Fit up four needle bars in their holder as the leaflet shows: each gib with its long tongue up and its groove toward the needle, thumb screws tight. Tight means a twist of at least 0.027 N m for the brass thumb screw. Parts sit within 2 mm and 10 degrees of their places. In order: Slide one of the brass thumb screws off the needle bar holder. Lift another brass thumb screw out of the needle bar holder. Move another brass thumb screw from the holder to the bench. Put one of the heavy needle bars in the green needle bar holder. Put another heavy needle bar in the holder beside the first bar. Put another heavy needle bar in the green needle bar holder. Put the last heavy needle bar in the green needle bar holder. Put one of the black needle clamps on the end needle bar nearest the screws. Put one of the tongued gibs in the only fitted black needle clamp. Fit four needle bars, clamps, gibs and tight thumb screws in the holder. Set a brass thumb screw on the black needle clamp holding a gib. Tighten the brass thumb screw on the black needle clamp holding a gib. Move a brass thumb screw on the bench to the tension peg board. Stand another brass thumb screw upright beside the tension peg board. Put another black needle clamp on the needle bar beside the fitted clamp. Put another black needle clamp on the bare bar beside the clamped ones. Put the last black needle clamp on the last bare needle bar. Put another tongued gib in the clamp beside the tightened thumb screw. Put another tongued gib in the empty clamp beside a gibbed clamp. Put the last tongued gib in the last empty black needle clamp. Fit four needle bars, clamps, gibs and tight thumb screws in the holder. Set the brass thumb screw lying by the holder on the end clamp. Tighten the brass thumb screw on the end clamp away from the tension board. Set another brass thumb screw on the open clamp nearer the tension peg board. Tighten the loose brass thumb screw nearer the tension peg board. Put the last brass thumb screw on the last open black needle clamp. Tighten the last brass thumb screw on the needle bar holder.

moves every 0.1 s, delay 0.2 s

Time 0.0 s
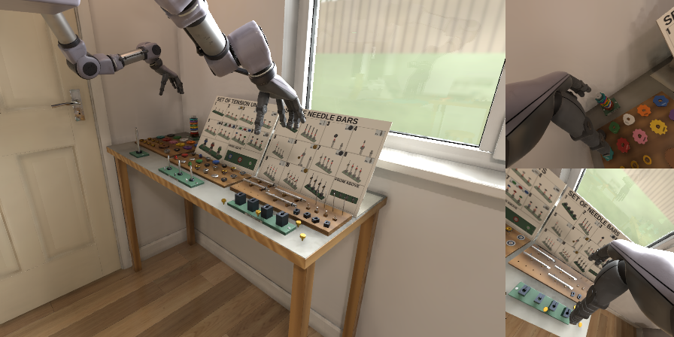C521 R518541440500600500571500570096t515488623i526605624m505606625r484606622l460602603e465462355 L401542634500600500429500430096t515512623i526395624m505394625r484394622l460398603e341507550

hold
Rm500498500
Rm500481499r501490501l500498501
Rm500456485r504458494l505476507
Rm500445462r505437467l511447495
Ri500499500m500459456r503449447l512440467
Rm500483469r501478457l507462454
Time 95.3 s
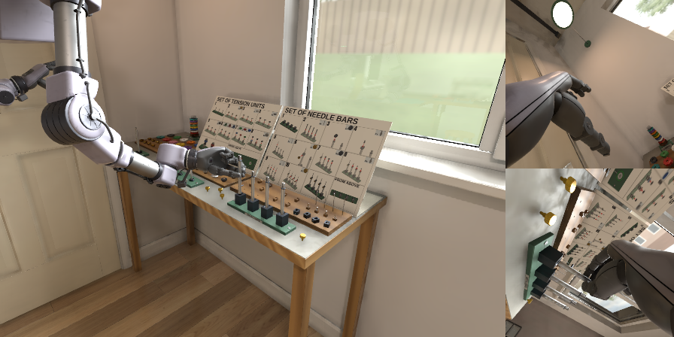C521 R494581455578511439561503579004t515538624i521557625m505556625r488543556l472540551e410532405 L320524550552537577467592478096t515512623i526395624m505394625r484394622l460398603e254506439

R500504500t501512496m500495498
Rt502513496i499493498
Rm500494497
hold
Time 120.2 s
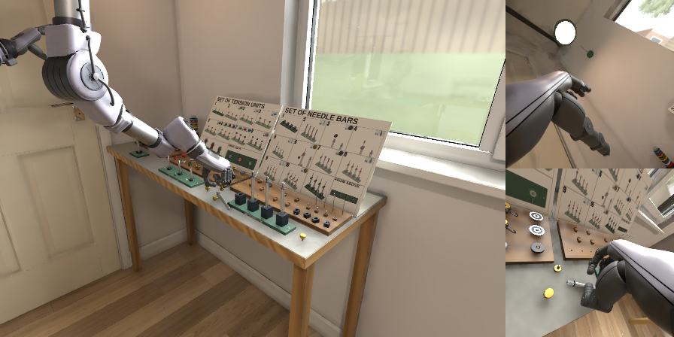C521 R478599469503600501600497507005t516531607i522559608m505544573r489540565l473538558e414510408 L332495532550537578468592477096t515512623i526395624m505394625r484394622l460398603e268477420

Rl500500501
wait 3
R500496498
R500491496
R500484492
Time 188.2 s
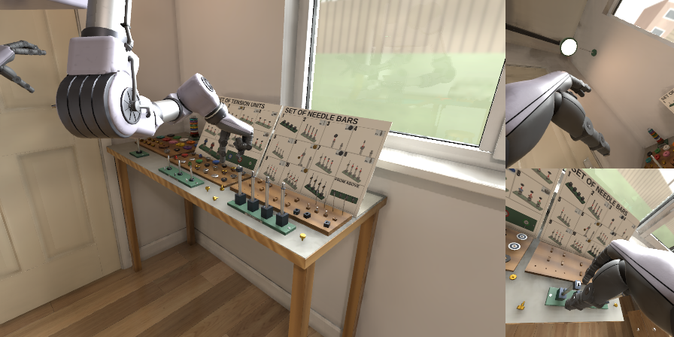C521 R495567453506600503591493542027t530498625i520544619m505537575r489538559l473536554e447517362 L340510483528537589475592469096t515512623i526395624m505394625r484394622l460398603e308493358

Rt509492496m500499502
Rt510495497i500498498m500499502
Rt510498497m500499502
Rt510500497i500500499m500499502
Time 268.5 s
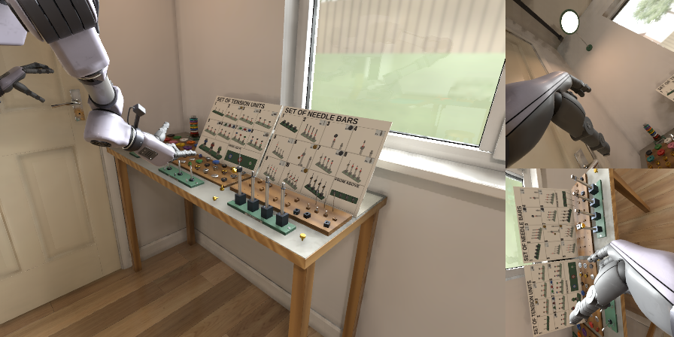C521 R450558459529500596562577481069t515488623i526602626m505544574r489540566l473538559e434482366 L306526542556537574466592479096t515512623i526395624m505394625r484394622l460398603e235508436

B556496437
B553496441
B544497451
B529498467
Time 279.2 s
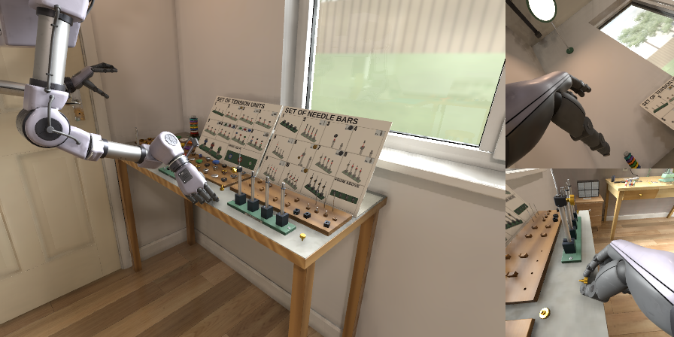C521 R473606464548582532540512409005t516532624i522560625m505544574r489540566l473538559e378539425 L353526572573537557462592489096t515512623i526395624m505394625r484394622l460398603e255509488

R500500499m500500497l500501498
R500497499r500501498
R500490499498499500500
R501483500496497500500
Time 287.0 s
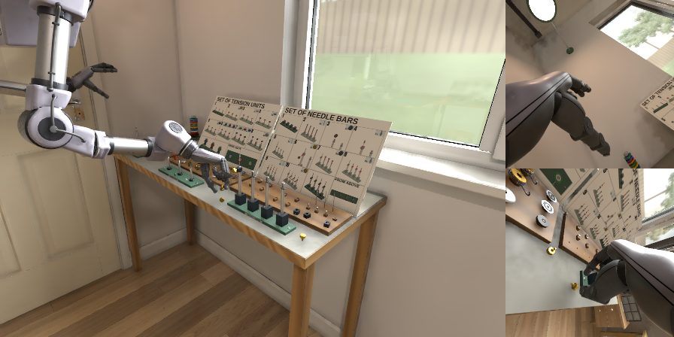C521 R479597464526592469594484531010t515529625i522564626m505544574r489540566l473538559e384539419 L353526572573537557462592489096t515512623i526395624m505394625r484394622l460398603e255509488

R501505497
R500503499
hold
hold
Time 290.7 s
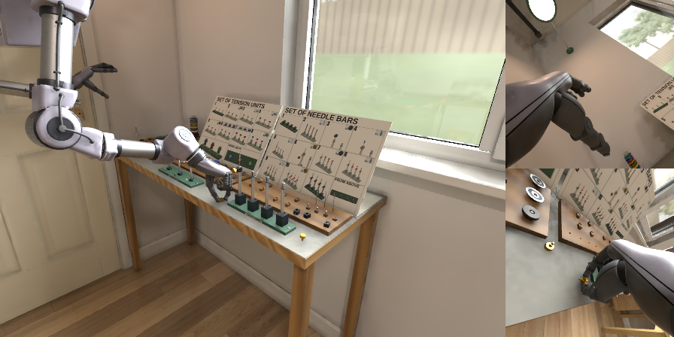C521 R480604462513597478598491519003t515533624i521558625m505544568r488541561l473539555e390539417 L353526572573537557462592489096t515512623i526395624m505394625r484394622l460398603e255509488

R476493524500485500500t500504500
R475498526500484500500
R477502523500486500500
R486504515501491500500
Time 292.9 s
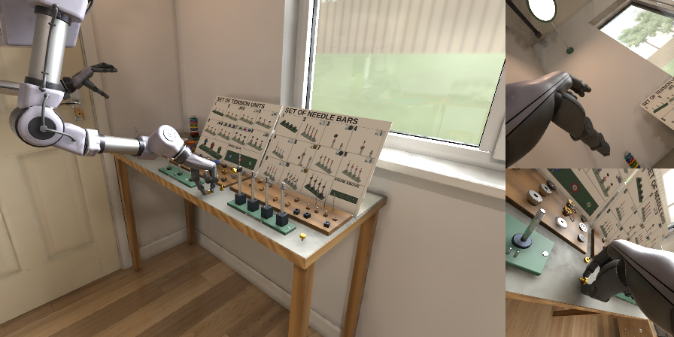C521 R467604475520596483588490547003t514533624i522559626m505544571r489541563l473538557e376538422 L353526572573537557462592489096t515512623i526395624m505394625r484394622l460398603e255509488

Rt500501500
Rt500499500i500501500m500500499
hold
Rt500499500i500501500
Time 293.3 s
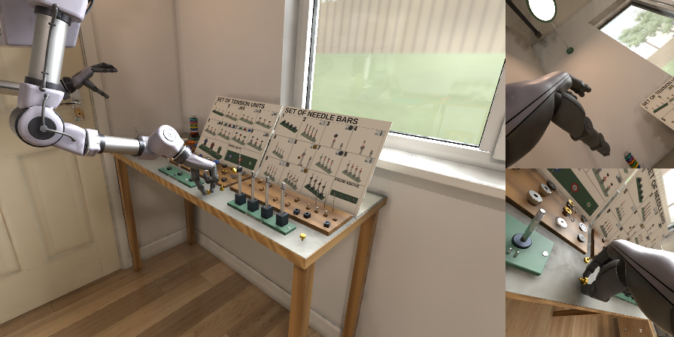C521 R467604475520596483588490547004t514533625i522559626m505544572r489540564l473538557e376538422 L353526572573537557462592489096t515512623i526395624m505394625r484394622l460398603e255509488

Rt500498500i500502500
Rt500497500i500504500m500500501r500500501
Rm500500502l500500501
Rt501498500
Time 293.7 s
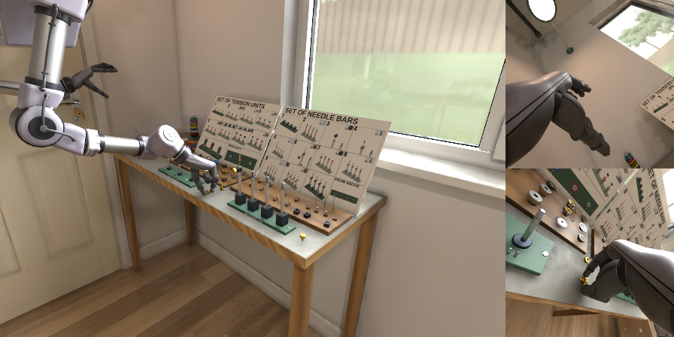C521 R467604475520596483588490547006t514531625i522561626m505544571r489540564l473538557e376538422 L353526572573537557462592489096t515512623i526395624m505394625r484394622l460398603e255509488

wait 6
R500499500
R500497500
R500495500r500500501
R499492500m500500501l500500501
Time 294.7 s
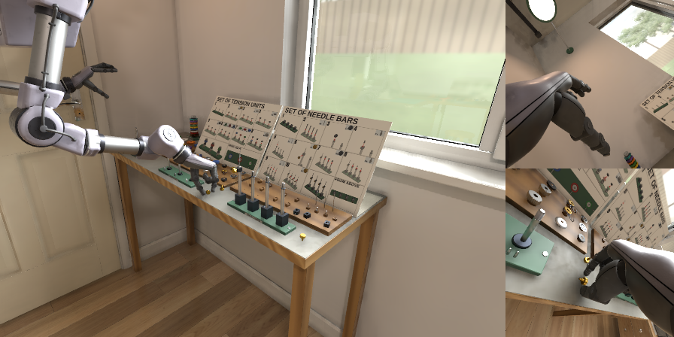C521 R467604475520597483588490547010t515529625i522564626m505544573r489540564l473538558e376538422 L353526572573537557462592489096t515512623i526395624m505394625r484394622l460398603e255509488

R499490501i500499500r500500501
R499489501m500500501l500500501
R500490500t500501500
R500491500
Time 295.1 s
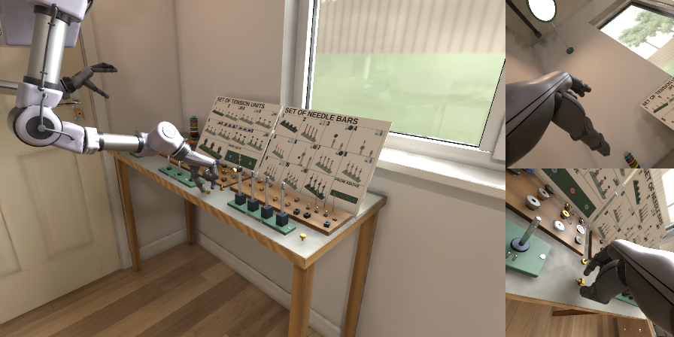C521 R467601476520597483588490547010t515529625i522564626m505544573r489540565l473538559e376538422 L353526572573537557462592489096t515512623i526395624m505394625r484394622l460398603e255509488

R500494500
R500496500
R500498500
hold
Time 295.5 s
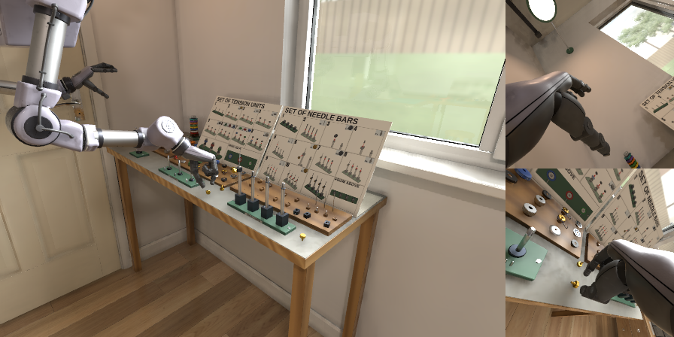C521 R467597476520597483588490547009t515530625i522563626m505544574r489540566l473538559e375538422 L353526572573537557462592489096t515512623i526395624m505394625r484394622l460398603e255509488

hold
R501500499503500502500t500499500i500501500
R502500498506500506500
R504500495511500511500
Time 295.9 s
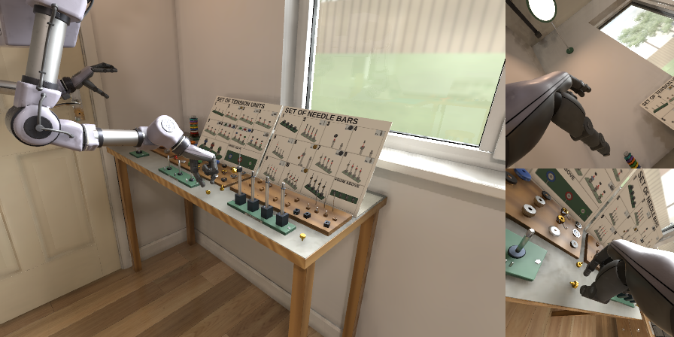C521 R467597476520597483588490547009t515530625i522563626m505544574r489540566l473538559e375538422 L353526572573537557462592489096t515512623i526395624m505394625r484394622l460398603e255509488

R506500493516500515500t500499500
R508500490521500519500
R509501489524500522500
R509502490524500522500
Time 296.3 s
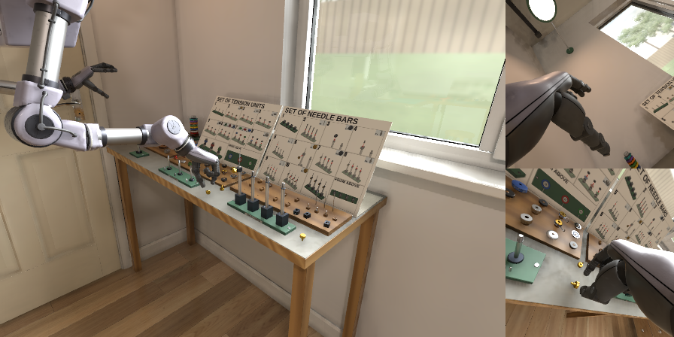C521 R468597475507600498589495546010t515529625i522564626m505544574r489540566l473538559e382536413 L352526572573537557462592489096t515512623i526395624m505394625r484394622l460398603e255509488

R508505492522500521500
R505507495518501517500
R503508497513501512500
R500508500508500507500
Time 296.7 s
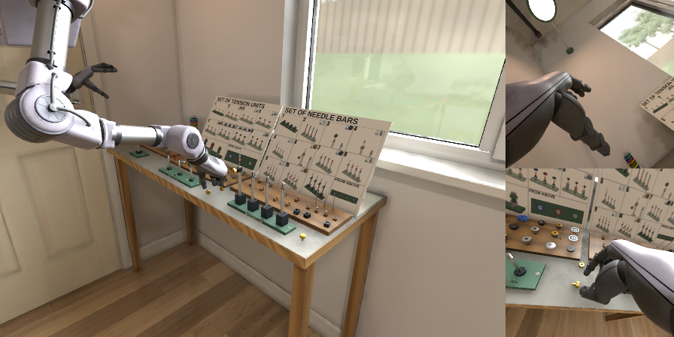C521 R470598472477592531588507546011t515528625i522564626m505544574r489540566l473538559e403526392 L353526572574537557462592489096t515512623i526395624m505394625r484394622l460398603e255508488

R499506501504500503500
hold
hold
hold
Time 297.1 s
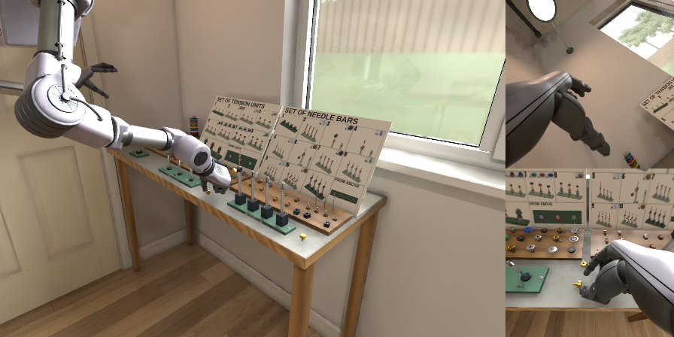C521 R470601472467584543588510547011t515528625i522564626m505544574r489540566l473538559e410523390 L353526572573537557462592489096t515512623i526395624m505394625r484394622l460398603e255509488

R500502501
R498505503500500501500
R497507504
R497508504
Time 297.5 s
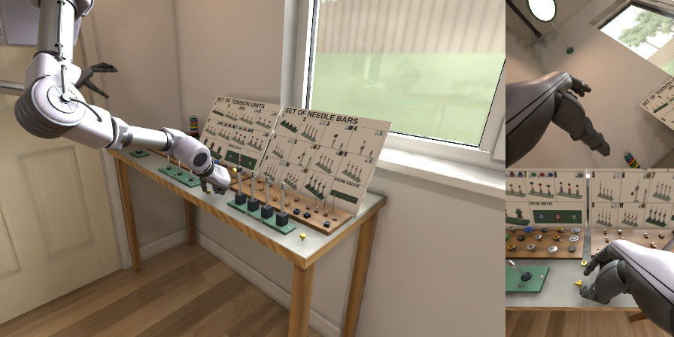C521 R470601472467584543588510547011t515528625i522564626m505544574r489540566l473538559e409524390 L353526572573537557462592489096t515512623i526395624m505394625r484394622l460398603e255509488

R497507503
R497506503
R498504502
R499503502
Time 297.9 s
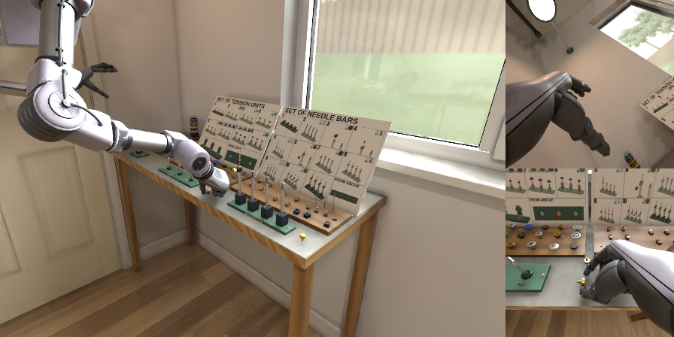C521 R469604474466584543588511547011t515528625i522564626m505544574r489540566l473538559e407526393 L353526572573537557462592489096t515512623i526395624m505394625r484394622l460398603e255509488

hold
Ri500501500
Ri500502500
R499502500
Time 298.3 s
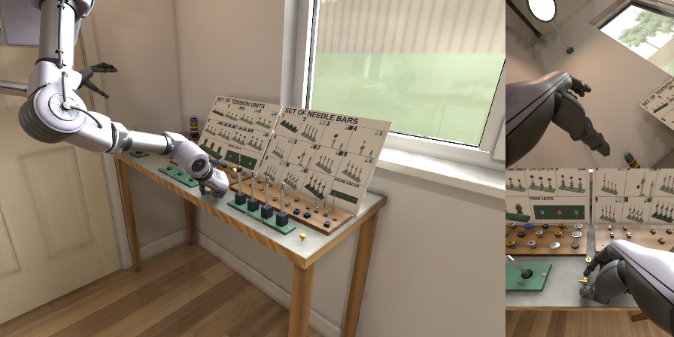C521 R468605475466584543588511547010t515528625i522563625m505544574r489540566l473538559e407527395 L353526572573537557462592489096t515512623i526395624m505394625r484394622l460398603e255509488

Ri500502500
R499502500i500502500
R498502500
hold
R498502500500501500500i500502501
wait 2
Rt500502500i500500501
Rt500505500i500496500
Ri500495500
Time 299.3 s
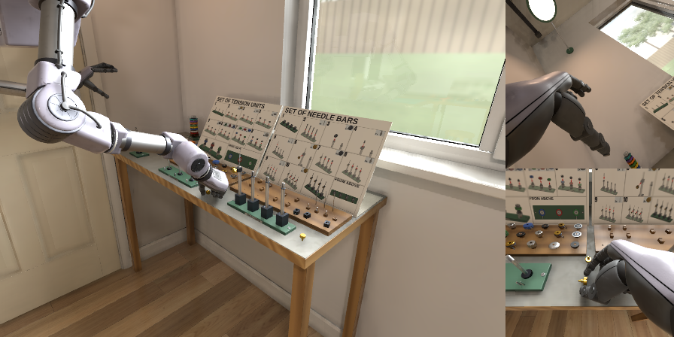C521 R468605474467584544588511546010t515529624i522564626m505544574r489540566l473538559e406527394 L353526572573537557462592489096t515512623i526395624m505394625r484394622l460398603e255509488

R498503500t500504499i500495499
Rt500505499i500495499m500500498r500500498l500500498
Ri500496499m500500497r500500497
Rm500500497l500500497
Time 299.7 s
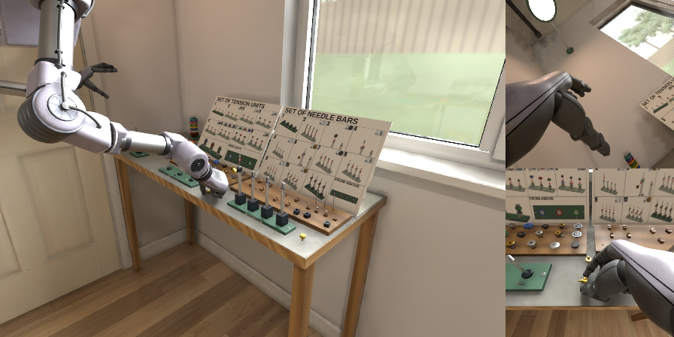C521 R468605474467584544588511546004t516532624i522560626m505544574r489540566l473538559e406527394 L353526572573537557462592489096t515512623i526395624m505394625r484394622l460398603e255509488

R499502501m500500497r500500497
R499501501i500496499r500501498l500501498
R499498501
R499495501498499497500
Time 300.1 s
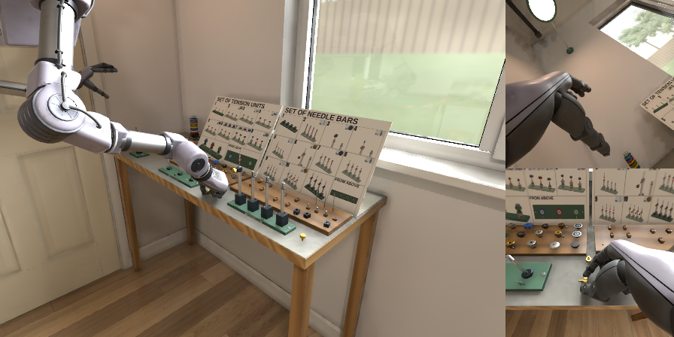C521 R468605474466584543588511546004t516533624i521559625m505544570r489540562l473538556e406527394 L353526572573537557462592489096t515512623i526395624m505394625r484394622l460398603e255509488

R500491501496498494500t501505499m500500499
R499489501492497489500
R498490502488497484500
R497491504484496478500t501504499i500497499
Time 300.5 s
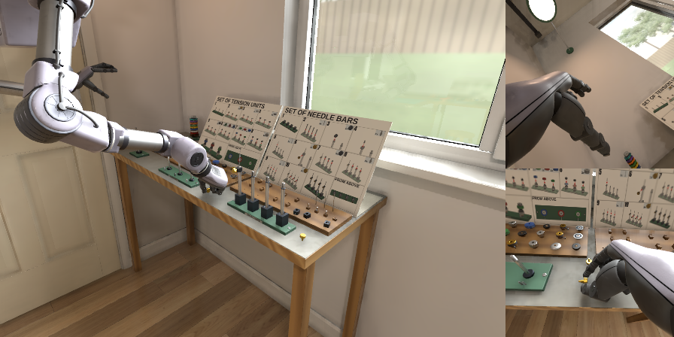C521 R468603475471587539588508547003t515533624i521559625m505544569r488541561l473539555e405527394 L353526572573537557462592489096t515512623i526395624m505394625r484394622l460398603e255509488

R496493505481494475500t501503499m500500501
R496495504479493473500i500498499r500500501l500500501
R497497504479494472500
R497499504479494472500i500497499m500500501
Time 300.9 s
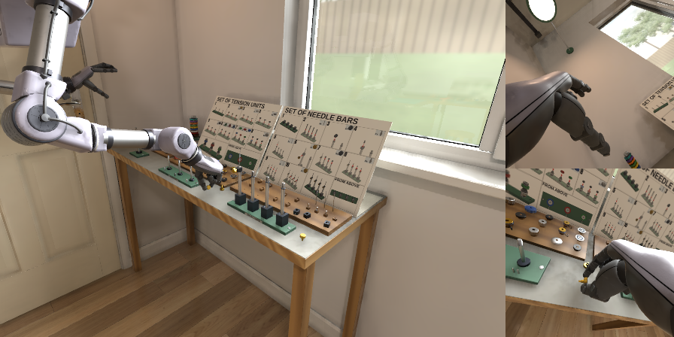C521 R468600475498599515584494553003t515533624i521559626m505544569r488541561l473539555e392532401 L353526572573537557462592489096t515512623i526395624m505394625r484394622l460398603e255509488

R496499504479494472500t501504499i500496499
R496500504480493473500m500500499r500500499l500500499
R496502503481493475500
R496504503482494476500
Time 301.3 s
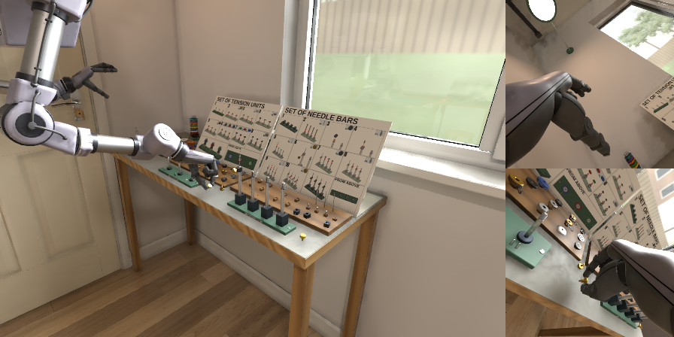C521 R468598475536592486574481564003t515533624i522559625m505544570r489541562l473539556e376536415 L353526572573537557462592489096t515512623i526395624m505394625r484394622l460398603e255509488

R497506503482494476500
R497507502484494479500
R499507501488495484500
R500507500492497489500
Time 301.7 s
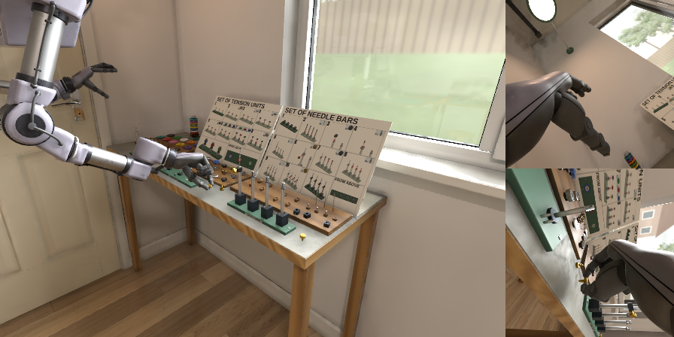C521 R468599476566568468561477576003t515533624i521559625m505544569r488541561l473539555e374536417 L352526572573537557462592489096t515512623i526395624m505394625r484394622l460398603e255509488

R500506500496498494500
R500504500
hold
hold
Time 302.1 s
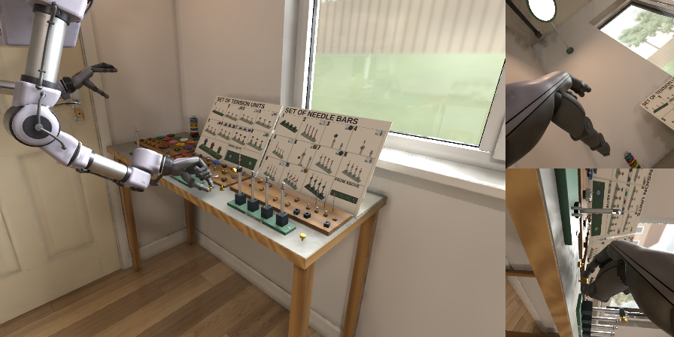C521 R468601476576554464554477581003t515533624i521559625m505544569r488541561l473539555e377537418 L353526572573537557462592489096t515512623i526395624m505394625r484394622l460398603e255509488

hold
R500501500501500500500
hold
R500502499502500499500t501503499i500497499
R500503499502500498500m500500501r500500501l500500501
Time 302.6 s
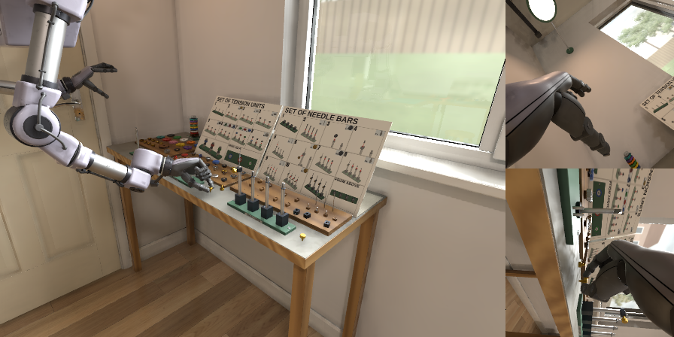C521 R468601476576554465554477581003t515533624i521559625m505544569r488541561l473539555e377537418 L353526572573537557462592489096t515512623i526395624m505394625r484394622l460398603e255509488

R500504499502500498500t501502500
Ri500498500m500500502
R500501500501500500500r500499501
Rl500499501
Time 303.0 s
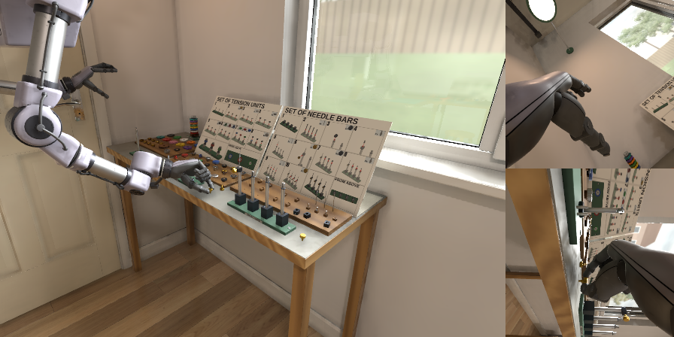C521 R468603476577554466554474580003t516533624i521559625m505544569r489541562l473539556e378537418 L353526572573537557462592489096t515512623i526395624m505394625r484394622l460398603e255509488

Rm500500501r500500501
R500500500t500502499i500498499r500500501
Rt500501499i500499499m500500501l500500501
R500501500m500500501r500500501
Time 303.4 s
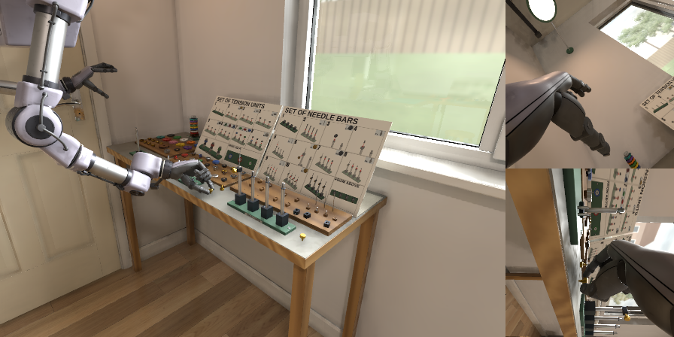C521 R468603476577554466554473580003t516533625i522559626m505544571r489540563l473538557e378537418 L353526572573537557462592489096t515512623i526395624m505394625r484394622l460398603e255509488

Rt500502500r500500501
R500501500i500498500
hold
hold
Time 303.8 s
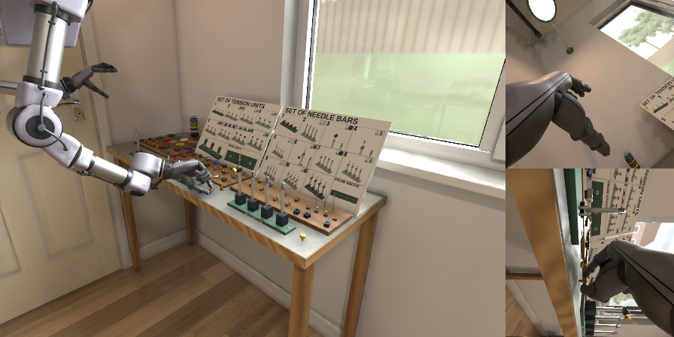C521 R468603476577554466554473580004t516533624i522560625m505544572r489540564l473538558e378538418 L353526572573537557462592489096t515512623i526395624m505394625r484394622l460398603e255509488

hold
Ri500499499
Rt500501500i500499500
Rt500499500i500501500
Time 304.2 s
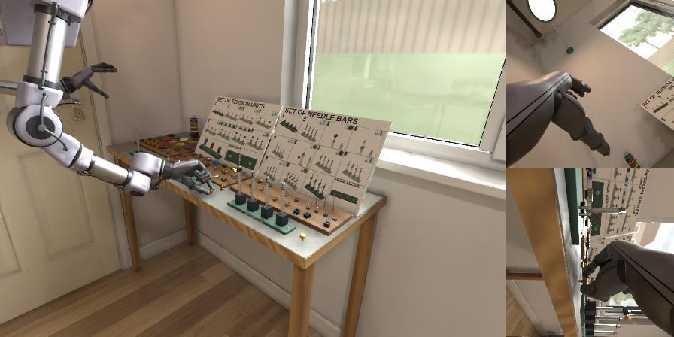C521 R468603476577554466554473580003t515533625i522559626m505544572r489540564l473538558e378538418 L353526572573537557462592489096t515512623i526395624m505394625r484394622l460398603e255509488

hold
Rt500499500i500501500
Rt500498500i500502500
Rt500497500i500504500
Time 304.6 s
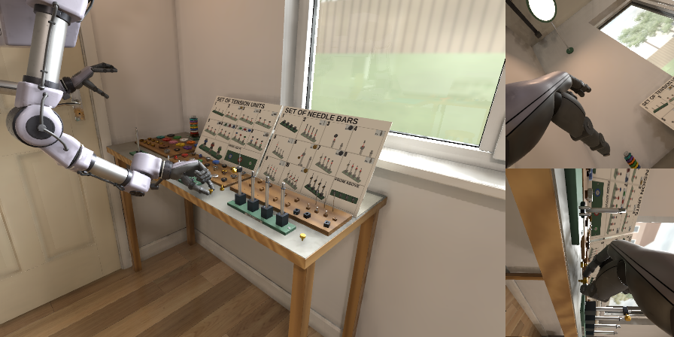C521 R468603476577554466554473580005t515532625i522560626m505544572r489540564l473538558e378538418 L353526572573537557462592489096t515512623i526395624m505394625r484394622l460398603e255509488

Rm500500501r500500501l500500501
Rm500500502
Rr500500502l500500501
Rl500500501
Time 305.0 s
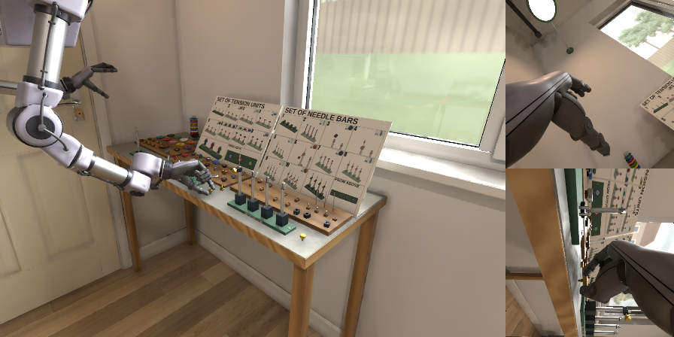C521 R468603476577554466554473580009t515529625i522564626m505544572r489540565l473538558e378538418 L353526572573537557462592489096t515512623i526395624m505394625r484394622l460398603e255509488

hold
hold
hold
R500499500
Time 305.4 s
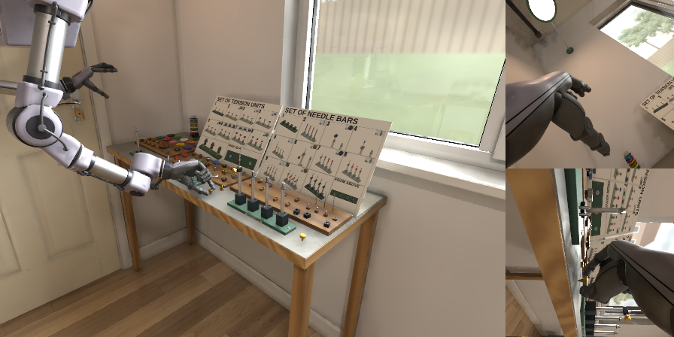C521 R468603476577554466554473580010t515529625i522564626m505544574r489540566l473538559e378538418 L353526572573537557462592489096t515512623i526395624m505394625r484394622l460398603e255509488

R499497500
R498495501
R497492501
R497489502
R496487502
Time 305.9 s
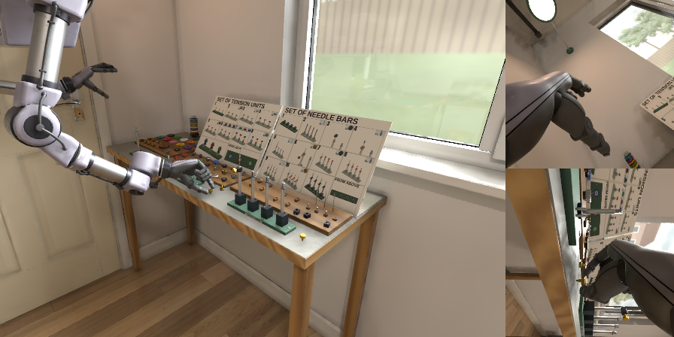C521 R467602476577554466554473580010t515529625i522564626m505544574r489540566l473538559e378537418 L353526572573537557462592489096t515512623i526395624m505394625r484394622l460398603e255509488

R496488502
R497491501
hold
hold
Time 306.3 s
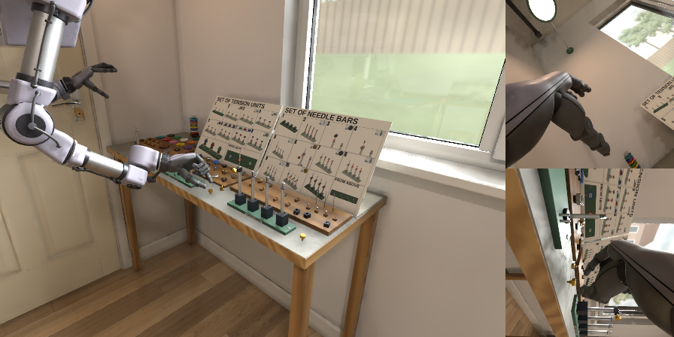C521 R466597477577554466554473580010t515529625i522564626m505544574r489540566l473538559e374536417 L353526572573537557462592489096t515512623i526395624m505394625r484394622l460398603e255509488

R500500500
hold
Rt500503500i500497500
R500500500503502501500t500503499i500498499
R501499500507505503500t500508498i499492498m500500499r500500499l500500499
R502498500513510507500t500502500i500498500m500500501r500499500l500500501
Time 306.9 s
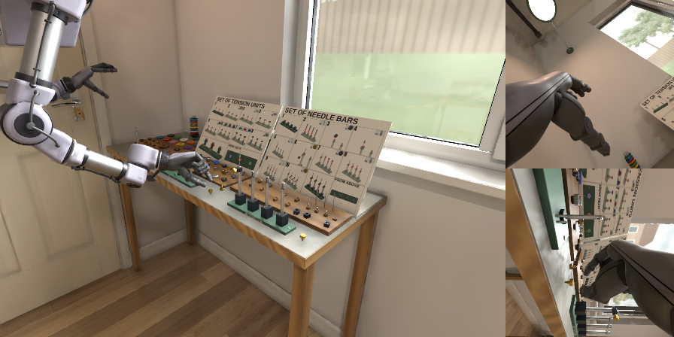C521 R466596477577554466554473580009t515529625i522564626m505544574r489540566l473538559e374536417 L353526572573537557462592489096t515512623i526395624m505394625r484394622l460398603e255509488

R504498501518514510500t500502500i500498500m500500501l500500501
R506498501523517512500t501509497i500492497m500500498r500500498l500500498
R508497500527520513500t500499500i500500501m500500499r500501500l500500499
R509497499528521514500t500502500i500498500
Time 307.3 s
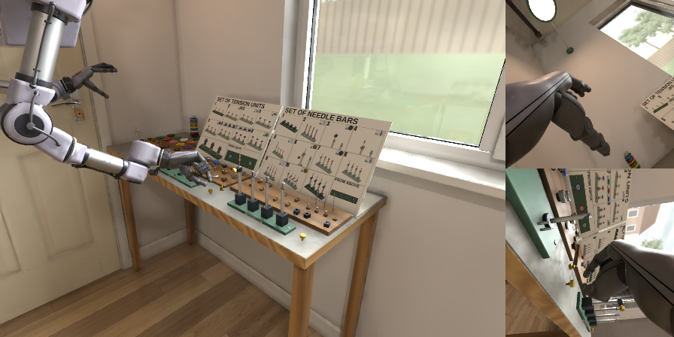C521 R466596477568566468566465567002t515534624i522559625m505544574r489540566l473538560e372536419 L353526572573537557462592489096t515512623i526395624m505394625r484394622l460398603e255509488

R509498500528521514500t500504499i500496498m500500498r500500498l500500499
R510498500528522515500t499497501i500502500m500500501r500500501l500500501
R511498499528522515500
R511498498528522514500t500494502r500500502
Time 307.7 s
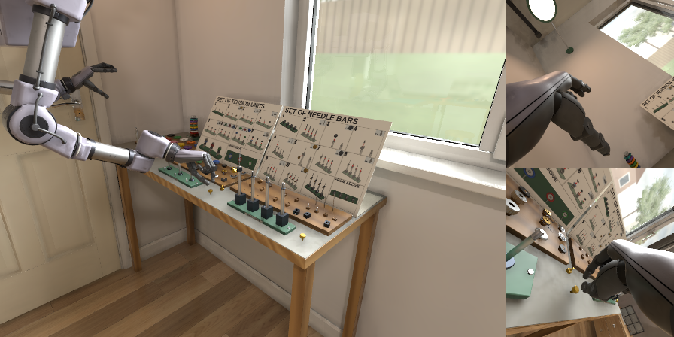C521 R469596477545587483587461529000t515538623i521555624m505544573r489540565l473538558e372537423 L353526572573537557462592489096t515512623i526395624m505394625r484394622l460398603e255509488

R511499498528522514500i500502501
R510500498528521514500
R509501498527520514500
R507502498526520514500
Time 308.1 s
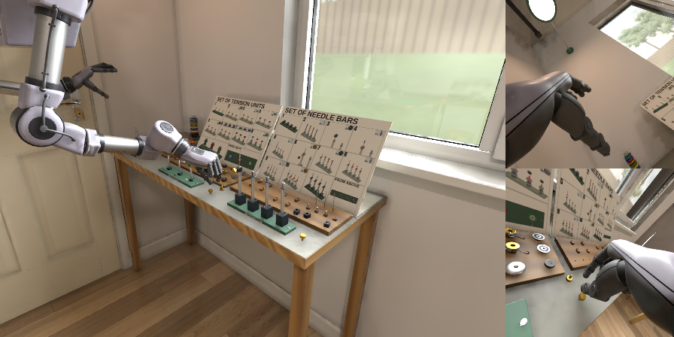C521 R473596478525596512596477485002t515534625i521559625m505543574r489540566l473538559e376539424 L353526572573537557462592489096t515512623i526395624m505394625r484394622l460398603e255509488

R506503500525519513500
R505506501520516511500
R504507502514511508500
R502507503508507505500
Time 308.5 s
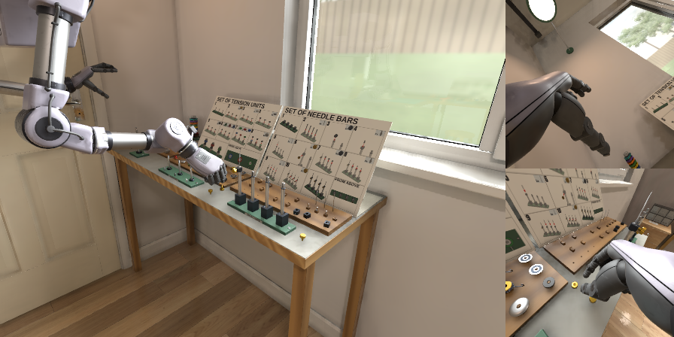C521 R475597478515589543589507455003t515533625i522559626m505543574r489540566l473538559e383539419 L353526572573537557462592489096t515512623i526395624m505394625r484394622l460398603e255509488

R501505503504503502500
R501503502
hold
R500500500500500500500
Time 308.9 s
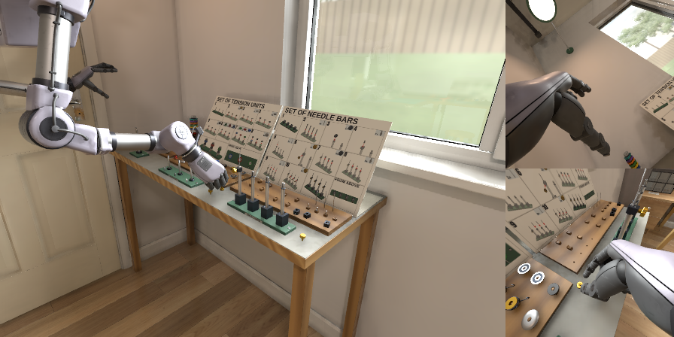C521 R477599480513583554582521447003t515533625i522559626m505543574r489540566l473538559e385539418 L353526572573537557462592489096t515512623i526395624m505394625r484394622l460398603e255509488

hold
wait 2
R501502502
R501504503
R501506505
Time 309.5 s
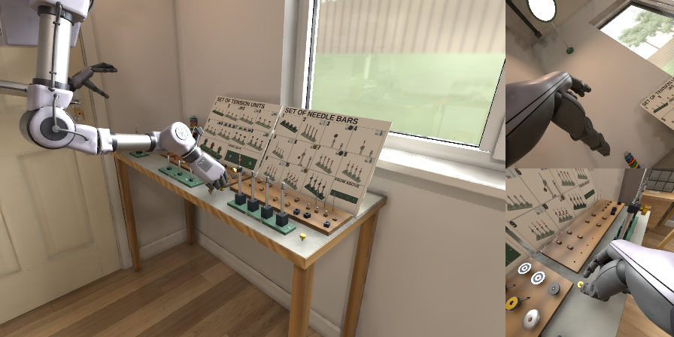C521 R477599480513583554582521447003t515533625i522559626m505543574r489540566l473538559e385539418 L353526572573537557462592489096t515512623i526395624m505394625r484394622l460398603e255509488

R501508505
R501508505
R501506504
R501504502
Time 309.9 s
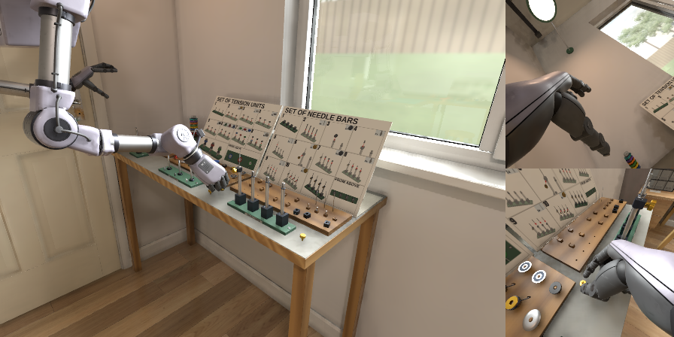C521 R477602482513583554582521448003t515533625i522559626m505543574r489540566l473538559e386540421 L353526572573537557462592489096t515512623i526395624m505394625r484394622l460398603e255509488

R501503501
hold
R500500501
hold
